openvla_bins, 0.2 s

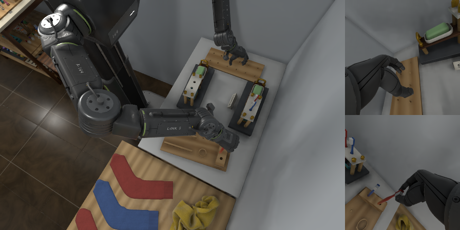R 203 103 725, 9 39 92, 95 25 -20, 3, tips 13 27 104, 14 50 106, 5 37 56, -8 34 50, -18 33 46. L 343 -275 1025, 8 40 91, -100 7 6, 50, tips 12 -8 105, 20 -71 105, 5 -71 106, -8 -34 55, -18 -32 50. Base. Camera 978, -8 -39 -92

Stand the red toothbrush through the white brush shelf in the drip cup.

118 93 129 128 128 132 0 128 128 128 128 128 128 128 128 128 128 128 128 128 128 128 128 128 128 128 128 128 160 128 128 128 128 128 128 128 128 128 128 128 128 128 128 128 128 128 128
